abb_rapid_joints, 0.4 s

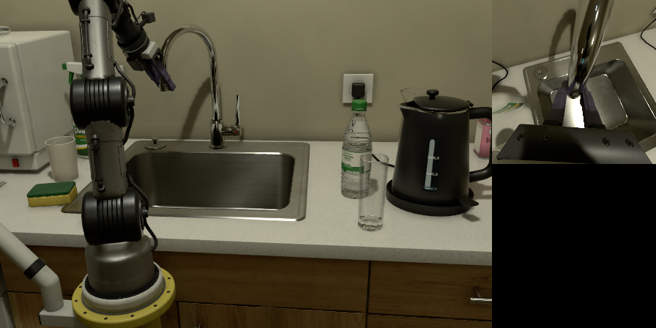R joints -17 8 11 87 -33 48 -122, 522 56 388, 57 -25 -78, -40 -92 0, 23. Camera -703 -328 642, 93 14 -35, 14 -99 -3
MoveAbsJ [-16.8,8.5,10.8,86.8,-33.3,47.7,-122.5], vmax, fine, tool0;
g_MoveTo 22.6;

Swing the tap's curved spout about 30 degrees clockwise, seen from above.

MoveAbsJ [-16.6,8.3,10.8,87.0,-33.0,47.3,-123.2], vmax, fine, tool0;
g_MoveTo 62.8;
